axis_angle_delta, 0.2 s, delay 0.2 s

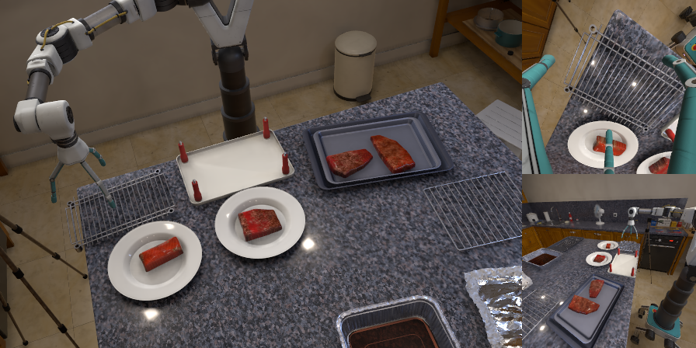R 578 -503 107, 0 0 -100, -19 98 0, 175, tips 0 -107 193, 92 53 193, -92 53 193. Base. Camera 1707 -80 1258, -68 6 -73, 16 98 -7

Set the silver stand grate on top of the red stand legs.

position: 0.5 -0.5 -2.2; thumb: 0.0 -1.8 -1.0; index: 1.6 0.9 -1.1; middle: -1.6 0.9 -1.1
base: 0.0 0.0 0.0
